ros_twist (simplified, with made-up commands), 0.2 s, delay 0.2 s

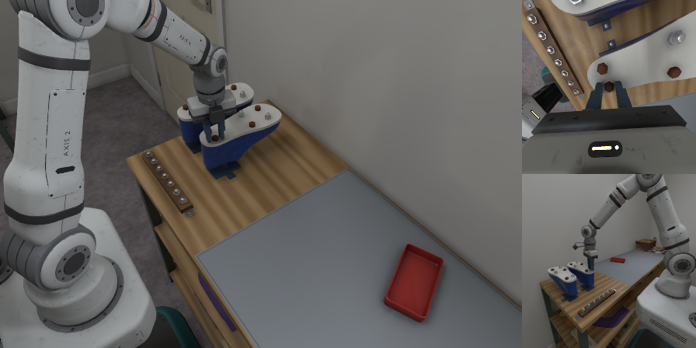R 490 198 153, 0 0 -100, 98 -21 0, 24. Base. Camera 148 -484 810, 40 55 -73, 82 -57 2

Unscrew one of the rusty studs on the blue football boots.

twist: {linear: {x: -0.002, y: 0.001, z: 0.001}, angular: {x: 0.00, y: 0.00, z: 0.89}}
gripper: {position: 0.000}
cmd_vel: {linear: {x: 0.000, y: 0.000}, angular: {z: 0.00}}
